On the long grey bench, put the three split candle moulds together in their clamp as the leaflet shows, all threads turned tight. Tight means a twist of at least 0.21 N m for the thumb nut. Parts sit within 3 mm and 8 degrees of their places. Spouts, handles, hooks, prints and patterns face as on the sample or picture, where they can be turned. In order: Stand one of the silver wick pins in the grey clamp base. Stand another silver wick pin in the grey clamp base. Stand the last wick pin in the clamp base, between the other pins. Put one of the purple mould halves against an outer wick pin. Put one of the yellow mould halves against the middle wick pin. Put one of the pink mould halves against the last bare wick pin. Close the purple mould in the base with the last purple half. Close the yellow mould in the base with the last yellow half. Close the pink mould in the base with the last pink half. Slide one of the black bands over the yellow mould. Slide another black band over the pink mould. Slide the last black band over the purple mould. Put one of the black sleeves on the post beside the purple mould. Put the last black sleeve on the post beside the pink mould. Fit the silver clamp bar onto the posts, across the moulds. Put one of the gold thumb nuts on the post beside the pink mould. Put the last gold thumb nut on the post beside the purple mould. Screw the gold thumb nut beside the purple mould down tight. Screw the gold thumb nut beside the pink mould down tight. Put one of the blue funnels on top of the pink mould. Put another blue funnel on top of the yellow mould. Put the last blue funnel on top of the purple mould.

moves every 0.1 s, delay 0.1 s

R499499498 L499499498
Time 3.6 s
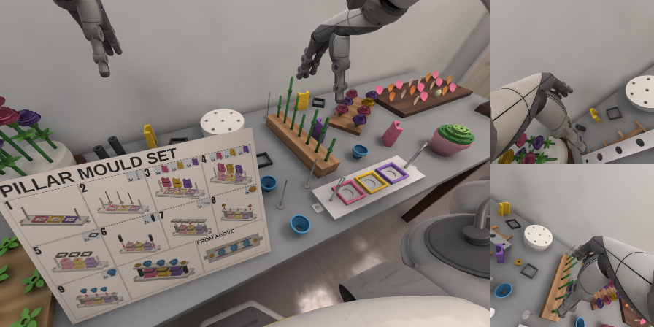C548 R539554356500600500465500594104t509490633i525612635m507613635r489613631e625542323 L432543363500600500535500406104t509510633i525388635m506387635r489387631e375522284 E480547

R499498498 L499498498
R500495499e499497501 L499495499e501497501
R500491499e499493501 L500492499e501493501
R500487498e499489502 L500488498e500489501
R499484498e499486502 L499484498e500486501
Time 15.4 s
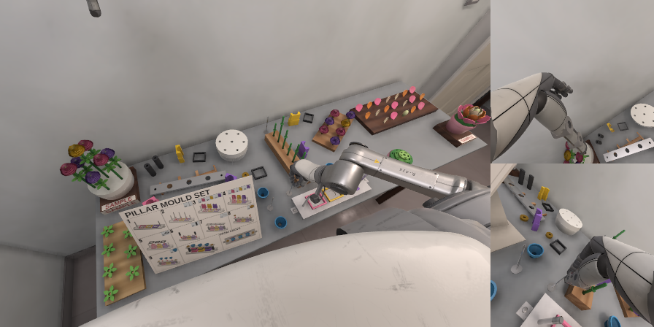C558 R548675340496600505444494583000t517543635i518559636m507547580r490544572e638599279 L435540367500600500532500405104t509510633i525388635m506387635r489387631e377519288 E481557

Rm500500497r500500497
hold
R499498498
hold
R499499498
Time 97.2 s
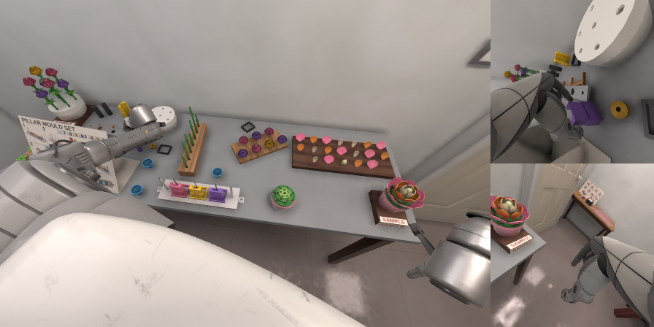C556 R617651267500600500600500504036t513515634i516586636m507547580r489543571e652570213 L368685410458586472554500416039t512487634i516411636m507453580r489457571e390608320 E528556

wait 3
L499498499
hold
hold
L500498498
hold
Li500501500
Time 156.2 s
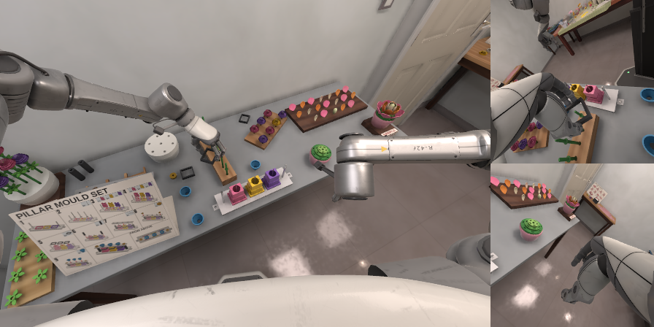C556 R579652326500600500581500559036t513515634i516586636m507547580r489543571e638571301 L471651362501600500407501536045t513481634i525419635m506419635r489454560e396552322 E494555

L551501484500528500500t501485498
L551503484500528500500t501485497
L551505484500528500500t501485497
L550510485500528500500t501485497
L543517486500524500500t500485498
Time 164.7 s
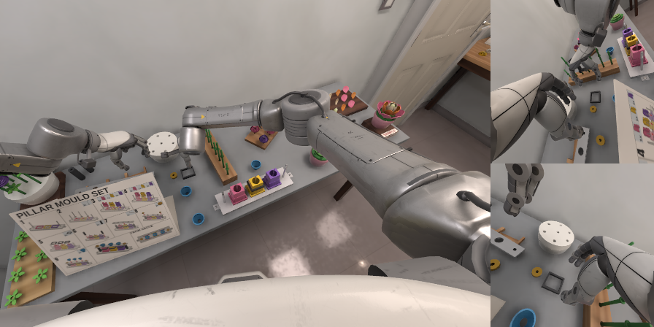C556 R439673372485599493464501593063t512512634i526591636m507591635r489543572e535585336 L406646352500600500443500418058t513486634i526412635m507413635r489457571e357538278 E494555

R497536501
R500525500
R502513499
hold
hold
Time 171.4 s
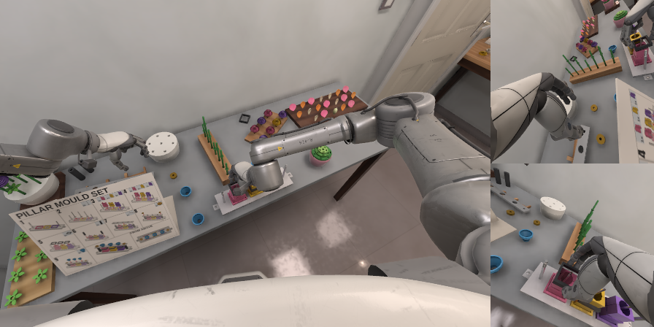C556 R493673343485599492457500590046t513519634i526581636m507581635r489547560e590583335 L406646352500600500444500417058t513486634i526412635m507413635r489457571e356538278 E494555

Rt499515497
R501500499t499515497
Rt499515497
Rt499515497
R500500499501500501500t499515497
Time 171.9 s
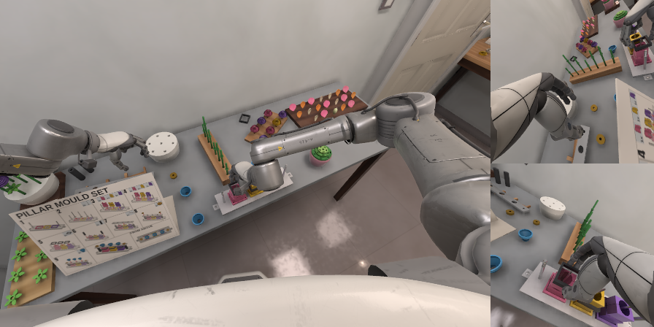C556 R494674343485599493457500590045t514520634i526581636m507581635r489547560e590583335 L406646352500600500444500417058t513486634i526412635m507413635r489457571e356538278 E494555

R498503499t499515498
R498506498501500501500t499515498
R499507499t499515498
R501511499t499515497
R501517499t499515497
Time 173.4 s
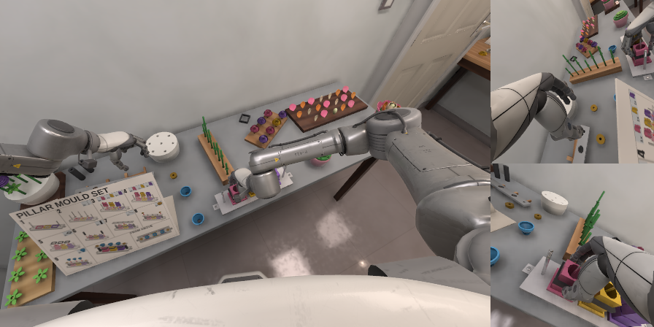C556 R492684343483598494457498590046t513519634i526581635m507581635r489547560e588592333 L406646353500600500444500417058t513486634i526412635m507413635r489457571e356538278 E494555

hold
Rt500500501i500501500m500502500
Rt500499500i500502500
Rt499496500i500505500m500505500
Ri500506500r500498505
Rt500498500i500504500r500497507
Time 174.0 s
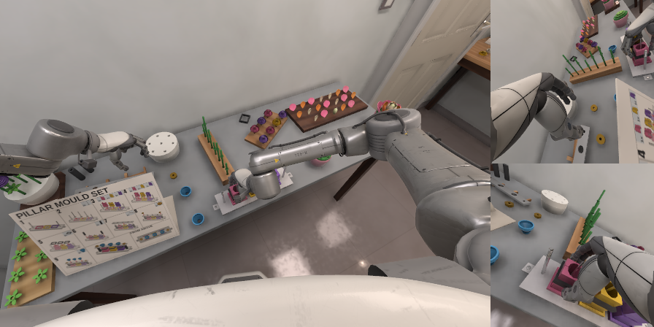C556 R493685343483598494457498590052t513516634i526584636m507584635r489547560e588592332 L406646352500600500444500417058t513486634i526412635m507413635r489457571e356538278 E494555

Rr500497507
Rr500499506
hold
R501496499r500500503
R501490499
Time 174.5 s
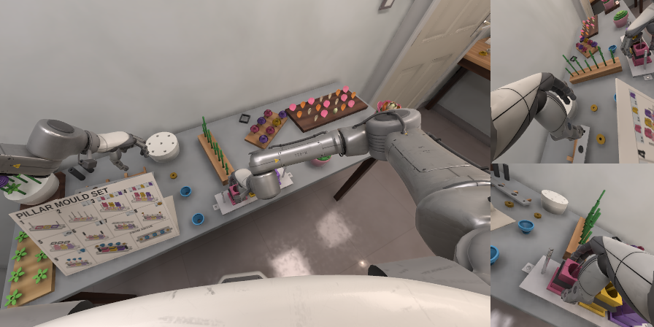C556 R493685343483598494457498590058t513514634i526588636m507587635r489544570e588592332 L406646352500600500444500417058t513486634i526412635m507413635r489457571e356538278 E494555

R501480499
R501470499
R501459499
R501450499
R501446499
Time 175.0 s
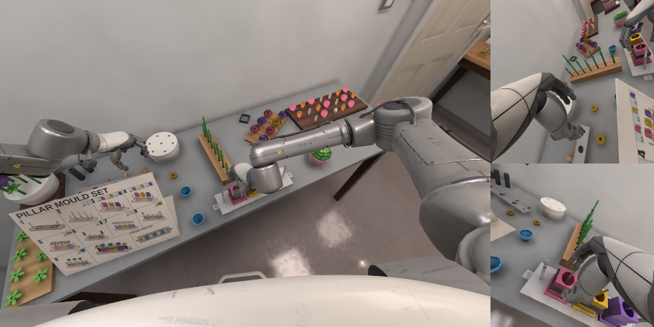C556 R492672343483598494457498590058t513514634i526588636m507587635r489543571e590584335 L406646352500600500444500417058t513486634i526412635m507413635r489457571e356538278 E494555

R501445499
R500446499500500500500
R500448499
R501456499
R501469499
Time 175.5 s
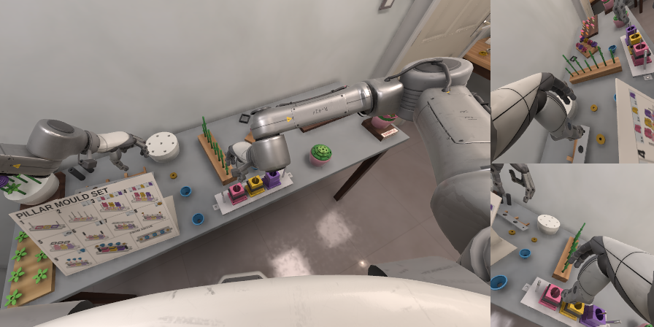C556 R493644343483598495458498590058t513514634i526588636m507587635r489543571e593565339 L406646352500600500444500417058t513486634i526412635m507413635r489457571e356538278 E494555

R501482499
R501492499
hold
hold
B502499503
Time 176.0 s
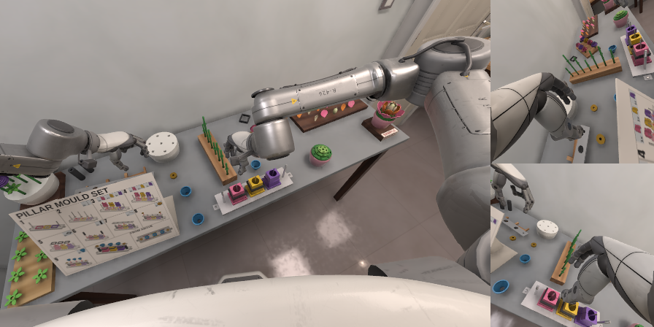C556 R493635343483598494457498590058t513514634i526588636m507587635r489543571e594558339 L406646352500600500444500417058t513486634i526412635m507413635r489457571e356538278 E494555

B509495510
B519489520
B529484529
B537480537
B543478543
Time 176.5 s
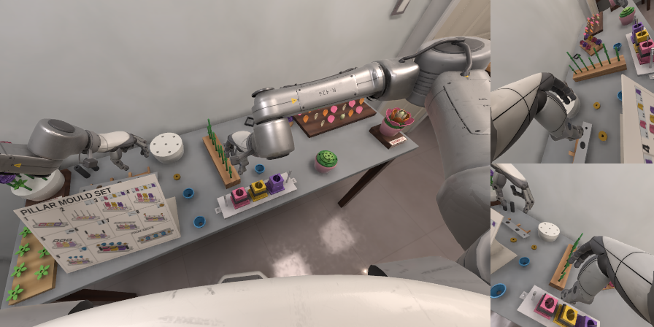C556 R493635344483598495457498590058t513514634i526588636m507587635r489543571e594558341 L406646354500600500444500417058t513486634i526412635m507413635r489457571e357538281 E494555

B546476548
B547476549
B546476547
B543478543
B536481538
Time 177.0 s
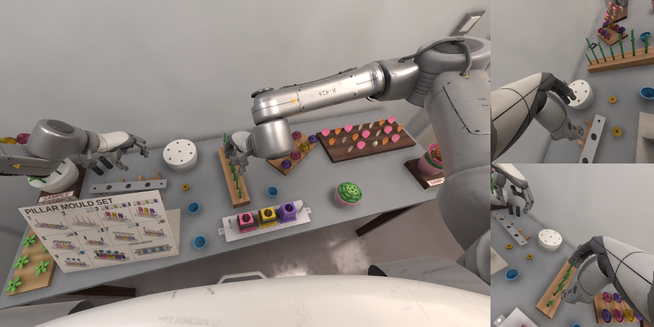C556 R492635343483598494457498590058t513514634i526588636m507587635r489543571e593558339 L406646352500600500444500417058t513486634i526412635m507413635r489457571e356538278 E494555

B528485529
B519490520
B509495509
hold
hold
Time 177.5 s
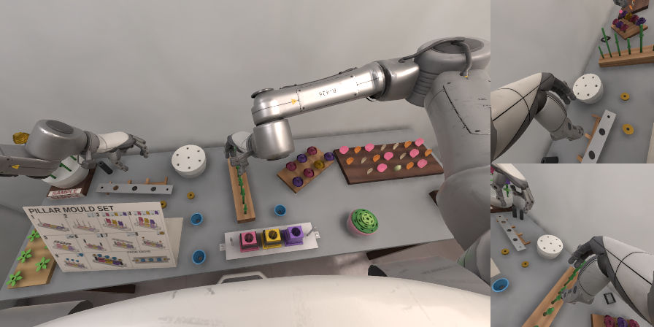C556 R492635342483598494457498590058t513514634i526588636m507587635r489543571e593558337 L406646351500600500444500417058t513486634i526412635m507413635r489457571e355537276 E494555

hold
hold
hold
hold
hold
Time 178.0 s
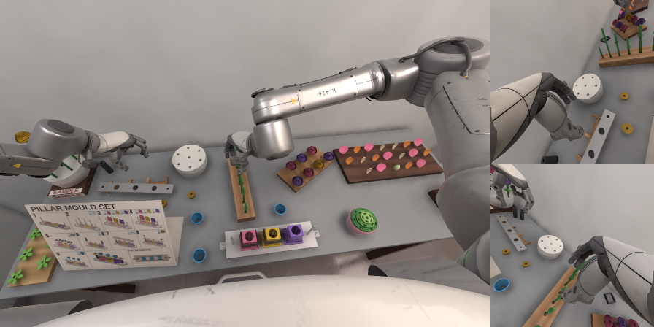C556 R492635343483598494457498590058t513514634i526588636m507587635r489543571e594558339 L406646353500600500444500417058t513486634i526412635m507413635r489457571e356538278 E494555

hold
R508500505500498500500t500499500i500501500m500501500
R515504515501496499500t500498500i500503500m500503500
R524511526501494498500
R530517532501493498500
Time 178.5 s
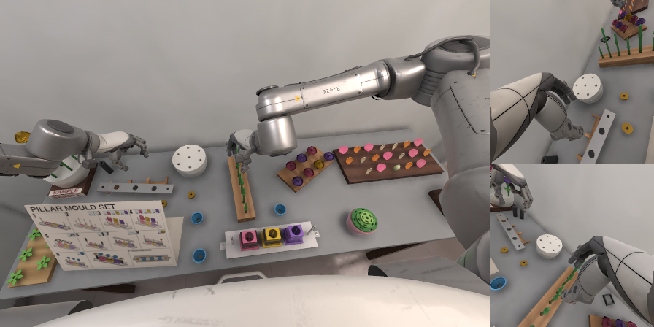C556 R495636346484599494455498589059t512513634i526589636m507588635r489543571e597557338 L406646353500600500444500417058t513486634i526412635m507413635r489457571e356538278 E494555

R534521536501492498500t500499500
R534523536502491498500
R533524536502491498500
R533525535501492498500
R533526535502492498500e489487506
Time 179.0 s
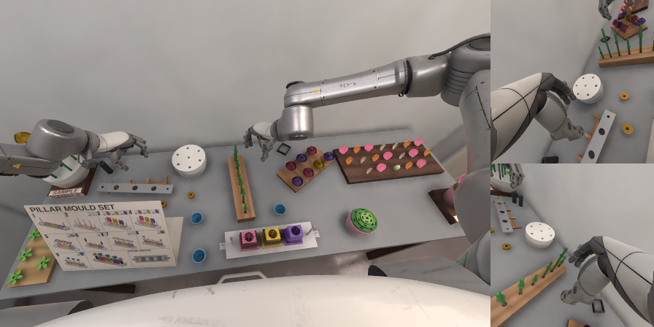C556 R512648365490599494441498581062t512512634i526590636m507590635r489543571e605553333 L406646352500600500444500417058t513486634i526412635m507413635r489457571e356538278 E494555

R531527532502492498500e476482512
R524523527502493499500e457474519
R519516523502495499500e435465523
R518511521502496498500e436473519
R520514519502496498500e452492512
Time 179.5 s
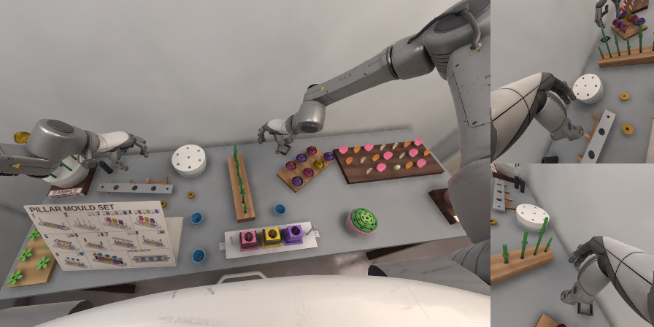C556 R526661382493600496431498572063t512512634i526590636m507590635r489543571e589541340 L406646352499600500444500417058t513486634i526412635m507413635r489457571e355538277 E494555

R525522523502494498500e466514509
R529528529502492498500e478531507
R531533531502492498500e488542504
R530535530502493498500e493550501
R527535527502494498500e492554498
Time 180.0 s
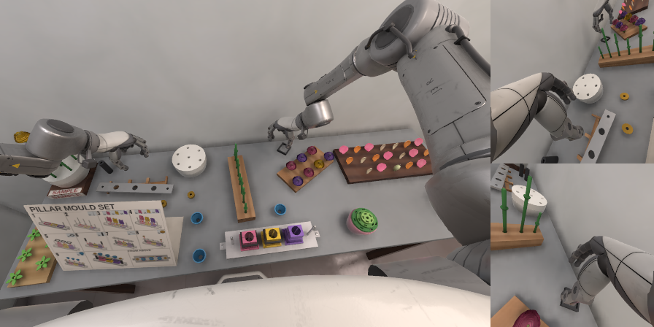C556 R540673397496600498422498563063t512512634i526590636m507590635r489543571e574548345 L406646352500600500444500417058t513486634i526412635m507413635r489457571e356537278 E494555

R522534522502495498500e494558495
R515529513502497498500e494548493
R508520505502499499500
R503510500
hold
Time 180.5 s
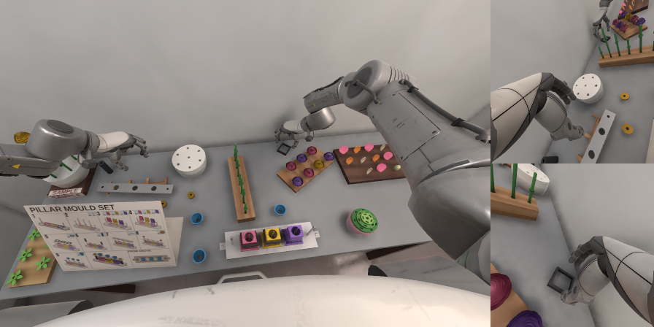C556 R549689408499600500417499556063t512512634i526590636m507590635r489543571e571572342 L406646352500600500444500417058t513486634i526412635m507413635r489457571e356538277 E494555

hold
hold
R500507499
R500515499
R500518498500501500500
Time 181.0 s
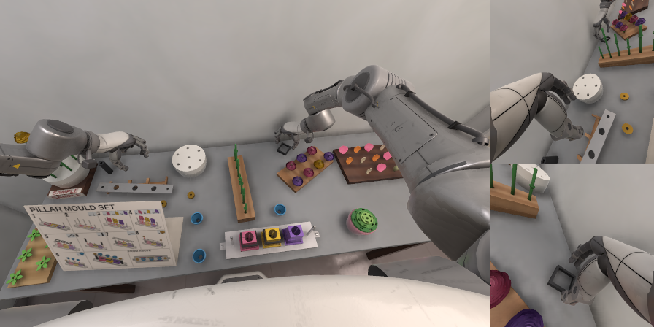C556 R549691408499600501417499556063t512512634i526590636m507590635r489543571e571574342 L406646352500600500444500417058t513486634i526412635m507413635r489457571e356538278 E494555

R501515499
R500508498
R501502498501500500500
hold
hold
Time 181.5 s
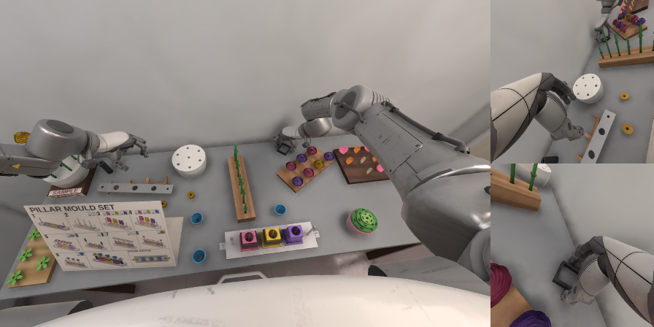C556 R549697408499600501418499557063t512512634i526590636m507590635r489543571e569583340 L406646352500600500444500417058t513486634i526412635m507413635r489457571e356538277 E494555

hold
hold
R501498498
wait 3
Rt501504500i500497500m500497500
Rt501505500i500495500m500495500
Rt501505500
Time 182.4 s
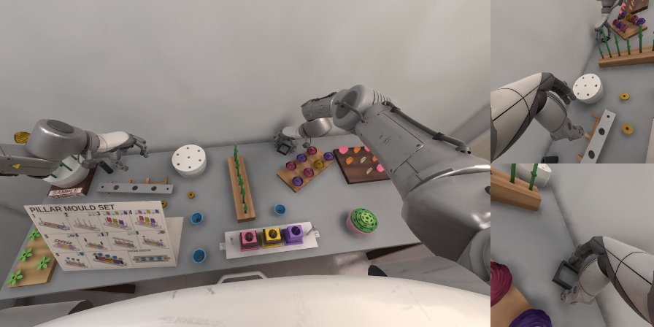C556 R549697408499600501418499557060t512513634i526589636m507589635r489543571e569583340 L406646352500600500444500417058t513486634i526412635m507413635r489457571e356538277 E494555

Rt501504500i500495500m500495500
Rt501504500i500495500m500495500
Ri500495500m500495500
Rt501504500i500494500m500495500
Rt500501500i500499500m500499500
Rt500507499i499497499m499498499r500500499
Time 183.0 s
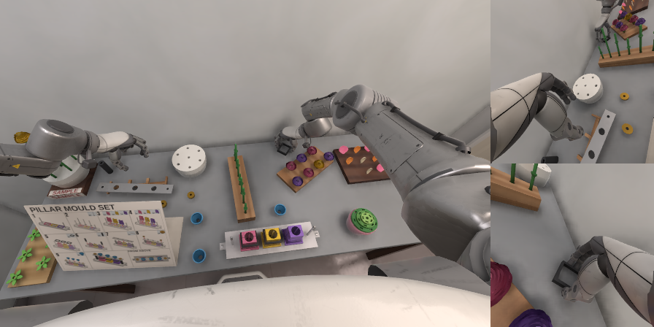C556 R549697408499600501418499557047t513518634i526581636m507581636r489543571e569583340 L406646352500600500444500417058t513486634i526412635m507413635r489457571e356538277 E494555

Rt501513498i499495499m499496499r500500497
Rt501515498i499493499m499494499
Rt501514498m500494498r500500497
Rt501515498i499491499m500492498r500500497
Rt501514498r500500497
